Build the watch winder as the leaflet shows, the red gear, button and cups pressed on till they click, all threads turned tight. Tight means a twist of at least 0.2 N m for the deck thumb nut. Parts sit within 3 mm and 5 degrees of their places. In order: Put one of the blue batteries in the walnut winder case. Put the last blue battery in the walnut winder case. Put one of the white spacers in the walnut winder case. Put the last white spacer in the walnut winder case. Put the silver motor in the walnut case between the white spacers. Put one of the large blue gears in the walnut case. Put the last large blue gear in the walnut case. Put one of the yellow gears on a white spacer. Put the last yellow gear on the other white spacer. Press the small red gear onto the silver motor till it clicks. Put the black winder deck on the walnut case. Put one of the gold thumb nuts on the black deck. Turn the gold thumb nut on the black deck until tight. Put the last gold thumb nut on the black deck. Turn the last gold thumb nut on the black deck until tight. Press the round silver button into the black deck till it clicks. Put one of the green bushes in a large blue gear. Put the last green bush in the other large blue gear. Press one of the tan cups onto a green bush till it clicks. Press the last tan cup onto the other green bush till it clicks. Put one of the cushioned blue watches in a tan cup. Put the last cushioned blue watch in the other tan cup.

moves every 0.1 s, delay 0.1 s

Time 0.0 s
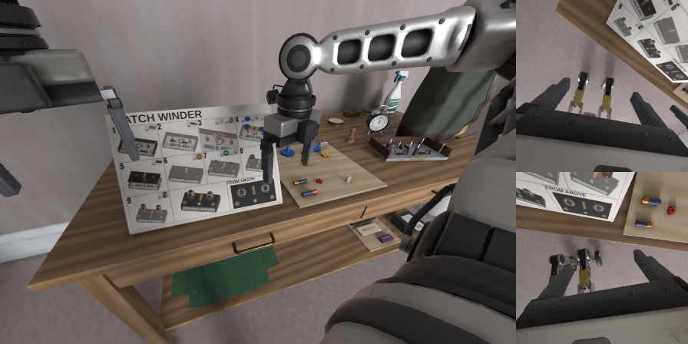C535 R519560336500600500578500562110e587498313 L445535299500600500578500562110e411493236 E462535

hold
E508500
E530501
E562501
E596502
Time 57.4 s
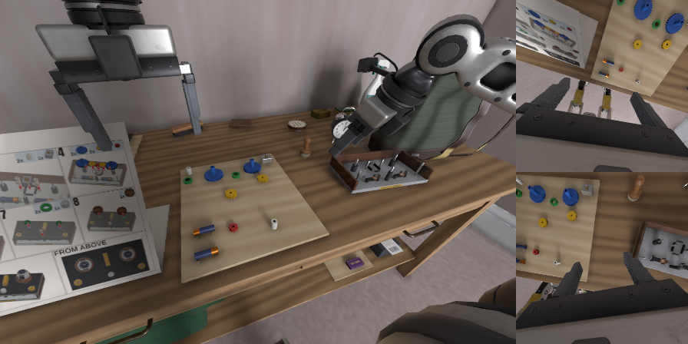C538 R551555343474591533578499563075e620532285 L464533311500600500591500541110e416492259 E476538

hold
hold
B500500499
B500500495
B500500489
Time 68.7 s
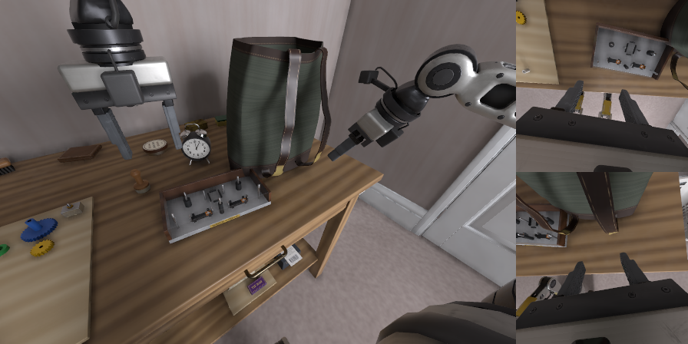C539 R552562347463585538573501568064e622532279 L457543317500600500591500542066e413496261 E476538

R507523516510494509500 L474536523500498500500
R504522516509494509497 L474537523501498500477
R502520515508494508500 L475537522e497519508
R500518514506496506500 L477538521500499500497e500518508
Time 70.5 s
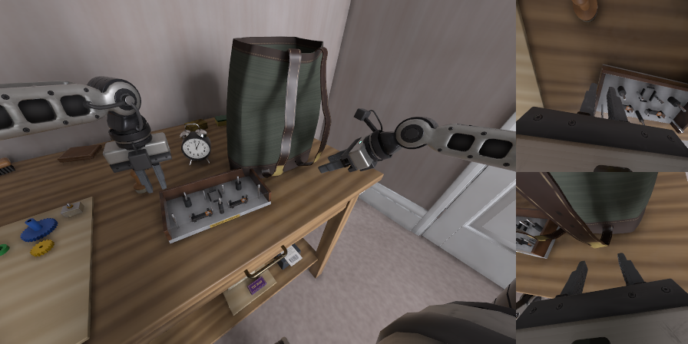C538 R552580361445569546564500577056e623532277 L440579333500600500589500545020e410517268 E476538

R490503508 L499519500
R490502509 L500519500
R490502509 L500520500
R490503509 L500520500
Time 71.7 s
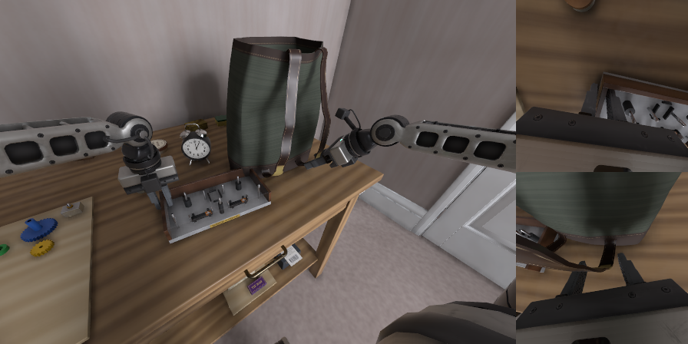C538 R543583368445569546564500577051e619534287 L439595333500600500589500546007e409525269 E476538

R500500500500500500490
R500500500500500500494
R500500500500500500494
R501500501
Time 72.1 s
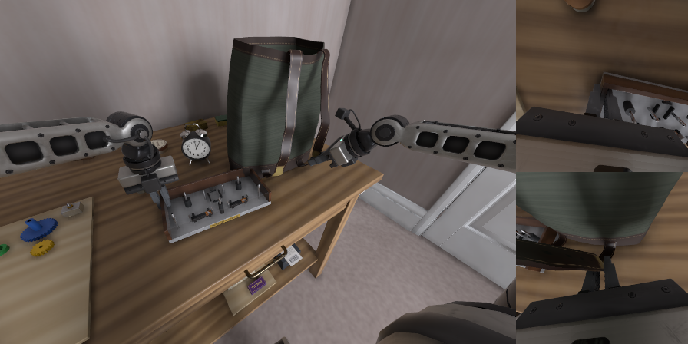C538 R543582368445569546564500577009e619534287 L439595333500600500589500546008e409525269 E476538

R505502504500499500500
R510503509500497500500
R514505514500496500500
R516506517500496501500
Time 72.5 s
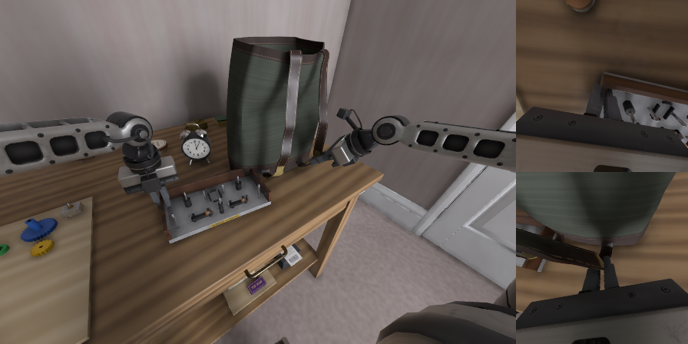C538 R546583370444569545562500578008e618534287 L439595333500600500589500546008e409525269 E476538

R516506519500495501500
R514505521500495500500
R511505521500496499500
R509505521500497500500
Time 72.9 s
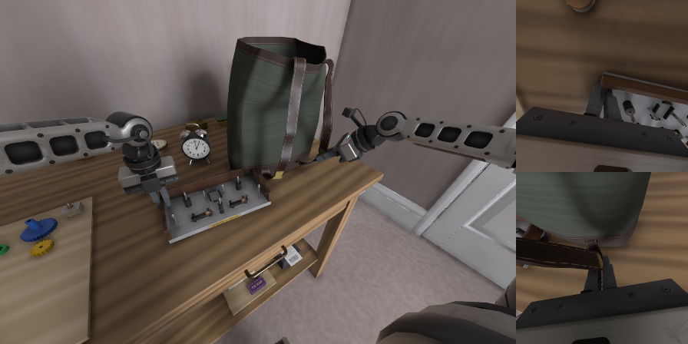C539 R552586378440569541557501582004e616536292 L439595333500600500589500545008e409525269 E476538

R507504521500497500500
R505503522500497500500
R504503522500498500500
R504503522501498499500e485503518
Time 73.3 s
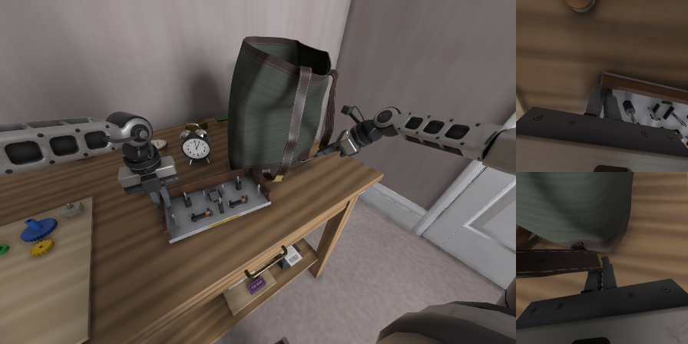C539 R555587387438569537552501585004e611538299 L439595333500600500589500545008e409525269 E476538

R504503520501498499500e485501517
R505502516
R505501510500500499500
hold
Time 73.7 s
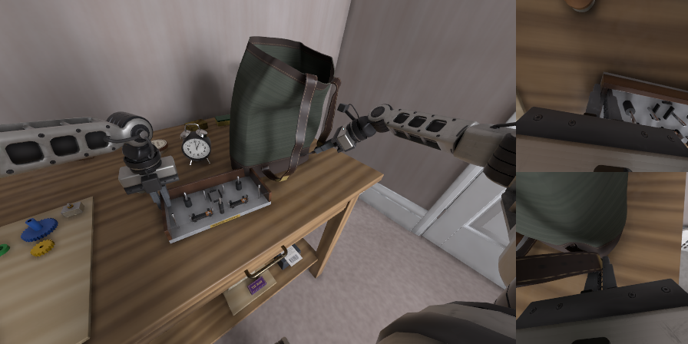C538 R555589395436569535549501587004e605539306 L440595333500600500589500545008e409525270 E476538

R506500502501501499500
hold
hold
hold
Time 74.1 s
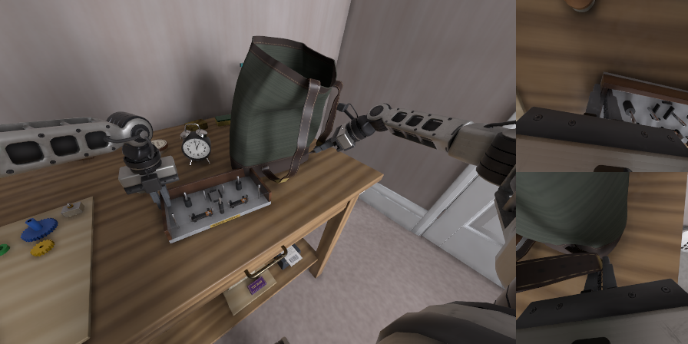C538 R555588396436569534548501588004e604540307 L439595334500600500589500545008e409525270 E476538

hold
hold
hold
hold
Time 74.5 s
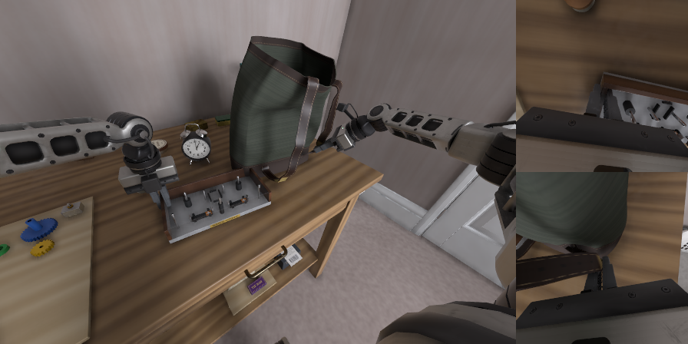C538 R555588396436569534548501588004e604540307 L439595334500600500589500545008e409525270 E476538

hold
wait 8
R508499504
R509496506
R509494507
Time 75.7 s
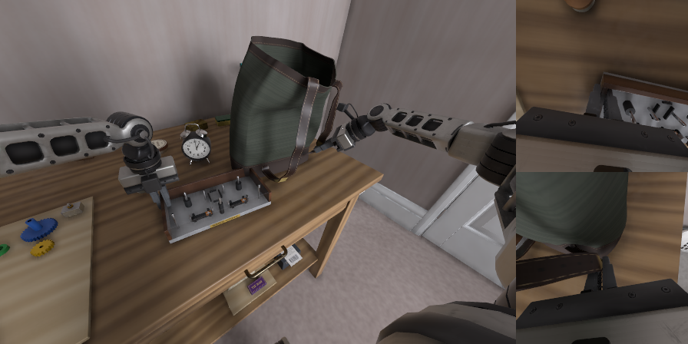C538 R555588396436569534548501588004e604540307 L439595334500600500589500545008e409525270 E476538

R510494508
R512494508
R512494508
hold
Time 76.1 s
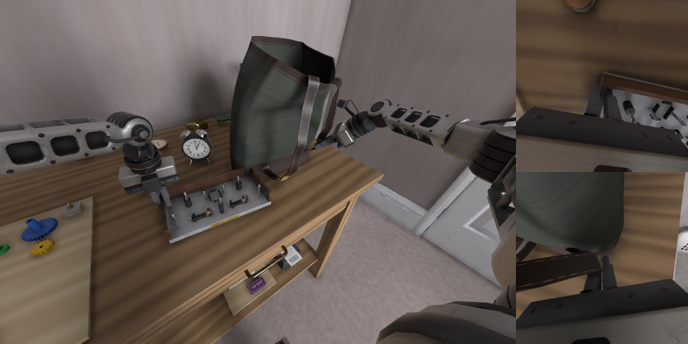C538 R555586398435569533547502588005e602539309 L440595334500600500589500545008e410525270 E476538

hold
hold
hold
hold
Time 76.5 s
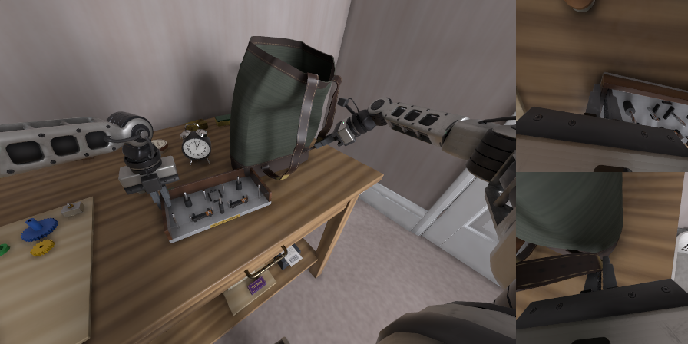C538 R555585398435569533547502588005e601539309 L440595334500600500589500545008e410525270 E476538

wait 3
R513499506 L497499499
R514498507 L494499497
R515498507502503498490 L491499496
R515497506 L488499495
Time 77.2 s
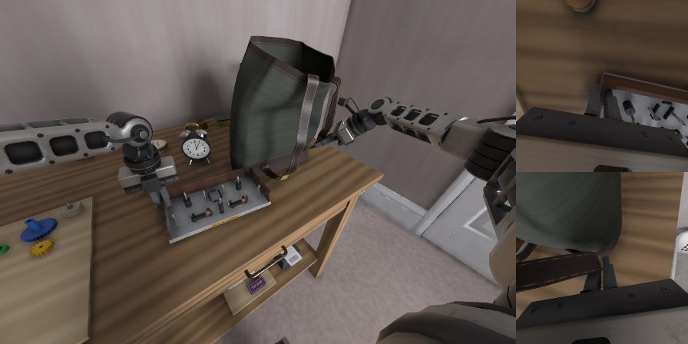C539 R556585399435569532547502588006e601539309 L439595333500600500589500545008e409525269 E476538

R508496503 L486499494
R504496503 L483498492
R503497503 L483498493
R504498502 L484498494
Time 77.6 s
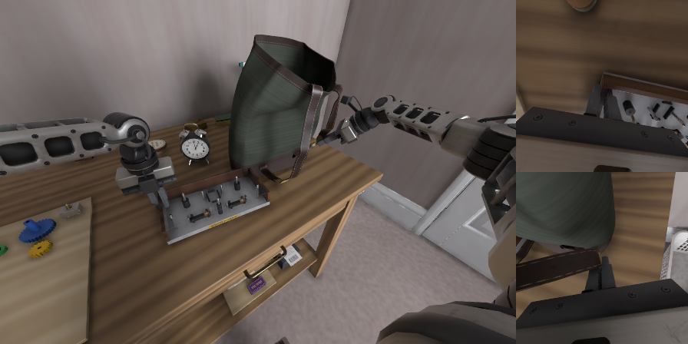C539 R558585400436569534547501588002e600539310 L438595332500600500589500546008e408525268 E476538

hold
R508498502 L487498496
R508498502
hold
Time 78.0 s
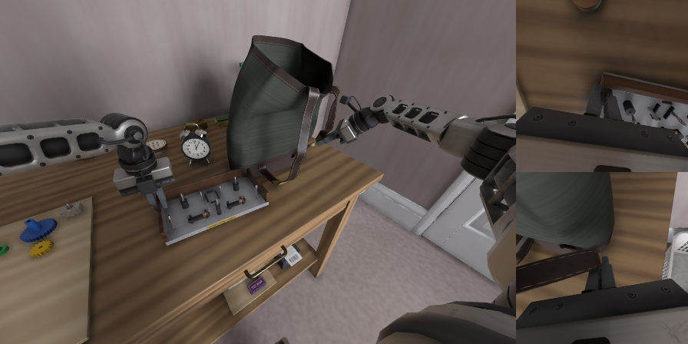C539 R558585400436569533547501588002e600539310 L438595332500600500589500546008e407525268 E476538

hold
hold
hold
hold
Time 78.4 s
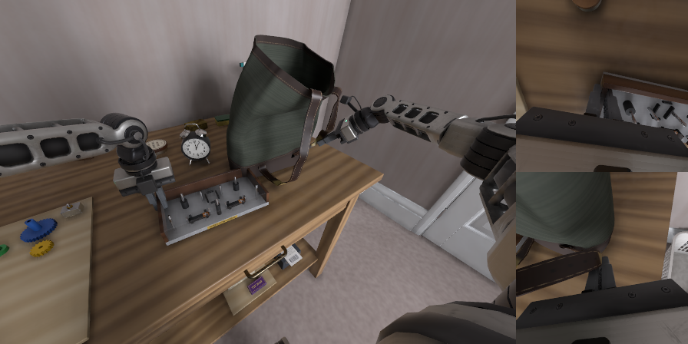C539 R558585400435569533547501588002e600539310 L438595332500600500589500546008e407525268 E476538

hold
hold
hold
hold
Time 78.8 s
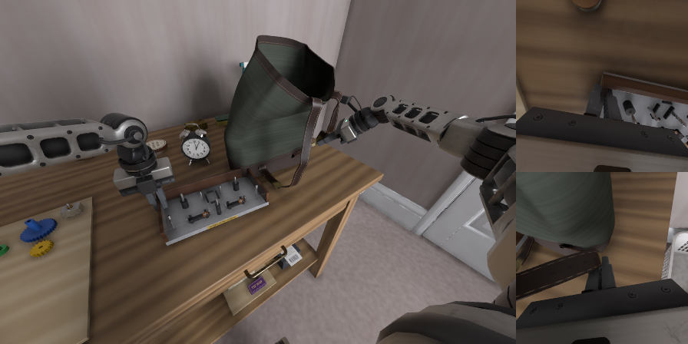C539 R558585400435569533547501588002e600539310 L438595332500600500589500546008e407525268 E476538

hold
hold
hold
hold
